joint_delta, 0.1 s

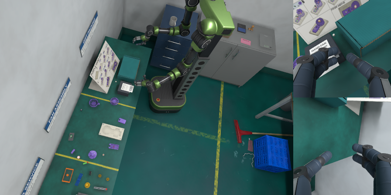R joints 0 -14 105 0 -82 0, 497 -221 941, 77 0 -64, 64 0 77, 40, tips 0 -29 146, 12 28 147, -12 28 147. L joints 28 -1 84 45 -101 -12, 509 252 932, 69 -44 -58, -69 -63 -35, 16, tips 0 17 146, 12 -16 147, -12 -16 147. Torso joints 798. Base. Camera 734 1246 2666, -16 -42 -89, -99 7 14

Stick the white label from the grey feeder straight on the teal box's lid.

R500500500500500500499t500500500i500501500m500501500 L500488514427551403499t500500500i500500499m500500500 B500500500
